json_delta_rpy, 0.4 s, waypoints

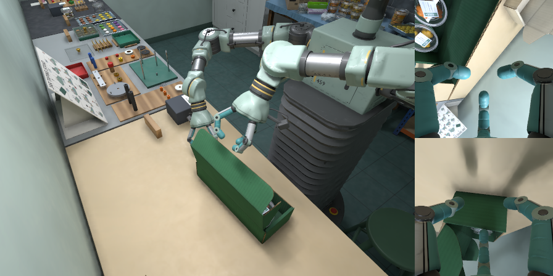R 516 -183 72, 14 55 -82, -90 41 12, 71, tips 0 -43 146, 37 22 145, -38 22 145. L 583 23 311, 56 1 -83, 38 89 27, 46, tips 0 31 133, 27 -15 132, -27 -16 132. Base. Camera 891 365 805, -39 -58 -72, -82 58 -2

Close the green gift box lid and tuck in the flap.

{"right": {"position": {"x": -0.9, "y": -5.0, "z": -15.6}, "rotation": {"roll": -2.7, "pitch": 0.6, "yaw": -0.3}, "grip": 0.39, "thumb": {"thumb_x": 0.0, "thumb_y": 0.1, "thumb_z": 0.0}, "index": {"index_x": -0.1, "index_y": 0.5, "index_z": 0.8}, "middle": {"middle_x": 32.0, "middle_y": -17.0, "middle_z": -9.1}}, "left": {"position": {"x": 30.0, "y": 1.1, "z": -12.3}, "rotation": {"roll": 0.6, "pitch": 6.5, "yaw": 0.5}, "grip": 0.33, "thumb": {"thumb_x": 0.0, "thumb_y": 0.1, "thumb_z": -0.3}, "index": {"index_x": 0.3, "index_y": -0.3, "index_z": 0.1}, "middle": {"middle_x": -0.3, "middle_y": -0.2, "middle_z": 0.1}}, "base": {"forward": 0.2, "left": 0.1, "turn_left": 0.0}}
